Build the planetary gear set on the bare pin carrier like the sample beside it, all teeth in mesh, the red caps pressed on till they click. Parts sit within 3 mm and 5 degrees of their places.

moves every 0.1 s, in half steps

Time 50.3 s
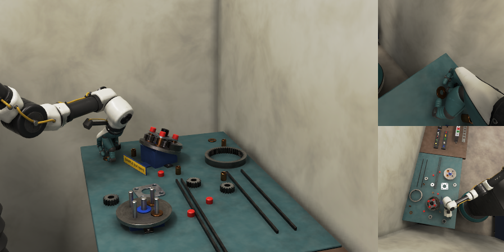C519 R426662626501600498446503584023t516520607i517573607m506543574r490540566l478539559e385599555

hold
Rt500505500i500495501
hold
hold
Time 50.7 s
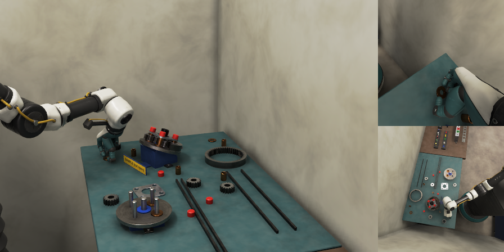C519 R426662626501600498446503584017t516524607i517569607m506543574r490540566l478539559e385599555

Rt501503499i501495500
Ri501495500
Rt500498500i500500501
Rt500500499i500499499r500500499
Rt500503499i500498499m500500497r500500497l501500498
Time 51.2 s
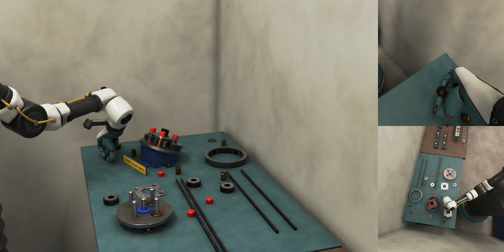C519 R426662626502600498446503584016t517524606i518567607m506543574r490540566l478539559e385599555

R498496499t500504499i500496499
R498484499m500500497r500500497l501501497
R498470495m500500497r500500497
R501454487m500500497l500500498
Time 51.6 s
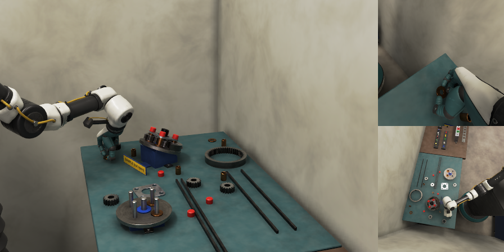C519 R426660626502600498446503584015t517525607i517567608m506543570r490540562l479540556e385600555

R505448469i501495498m500500497r500500497l500500498
R516450446
R523458422m500500497r500501497l500501498
R531466404
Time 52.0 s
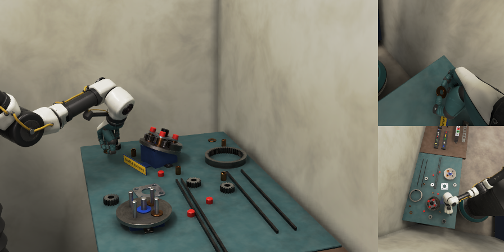C519 R429652617502600498446503584015t517525607i517567608m506544567r490540559l479540554e385604548

R533472396
R533478394
R532480393m500501499r500501499l500501499
R531480395
